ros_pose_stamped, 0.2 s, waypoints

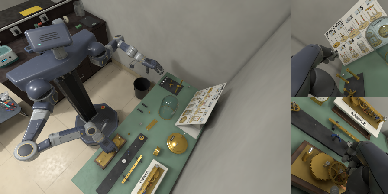R 507 -159 53, 5 3 -100, 100 -1 5, 35, tips 15 12 111, 15 81 112, 6 43 74, -10 40 64, -21 39 58. L 439 418 257, 35 20 -91, -89 -21 -39, 96, tips 15 12 123, 21 -106 124, 4 -106 125, -13 -107 122, -28 -104 102. Base. Camera 780 -259 1108, -27 46 -85, 80 59 7
right_pose: {position: {x: 0.5072, y: -0.1595, z: 0.0535}, orientation: {x: 0.709, y: 0.705, z: 0.028, w: 0.008}}
right_gripper: {position: 0.0352}
right_thumb: {thumb_x: 0.0152, thumb_y: 0.0119, thumb_z: 0.1111}
right_index: {index_x: 0.0151, index_y: 0.0811, index_z: 0.1119}
right_middle: {middle_x: 0.0063, middle_y: 0.0431, middle_z: 0.0735}
right_ring: {ring_x: -0.0100, ring_y: 0.0400, ring_z: 0.0639}
right_little: {little_x: -0.0213, little_y: 0.0386, little_z: 0.0578}
left_pose: {position: {x: 0.4386, y: 0.4185, z: 0.2574}, orientation: {x: -0.775, y: 0.596, z: -0.080, w: 0.192}}
left_gripper: {position: 0.0960}
left_thumb: {thumb_x: 0.0150, thumb_y: 0.0120, thumb_z: 0.1231}
left_index: {index_x: 0.0211, index_y: -0.1057, index_z: 0.1242}
left_middle: {middle_x: 0.0040, middle_y: -0.1062, middle_z: 0.1253}
left_ring: {ring_x: -0.0125, ring_y: -0.1069, ring_z: 0.1215}
left_little: {little_x: -0.0281, little_y: -0.1044, little_z: 0.1022}
base: {forward: 0.0000, left: 0.0000, turn_left: 0.000}

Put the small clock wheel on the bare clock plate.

right_pose: {position: {x: 0.5072, y: -0.1594, z: 0.0609}, orientation: {x: 0.709, y: 0.705, z: 0.028, w: 0.008}}
right_gripper: {position: 0.0357}
right_thumb: {thumb_x: 0.0155, thumb_y: 0.0115, thumb_z: 0.1108}
right_index: {index_x: 0.0159, index_y: 0.0809, index_z: 0.1116}
right_middle: {middle_x: 0.0063, middle_y: 0.0432, middle_z: 0.0731}
right_ring: {ring_x: -0.0100, ring_y: 0.0400, ring_z: 0.0652}
right_little: {little_x: -0.0212, little_y: 0.0387, little_z: 0.0586}
left_pose: {position: {x: 0.4386, y: 0.4186, z: 0.2573}, orientation: {x: -0.775, y: 0.596, z: -0.080, w: 0.192}}
base: {forward: -0.0001, left: 0.0002, turn_left: 0.000}
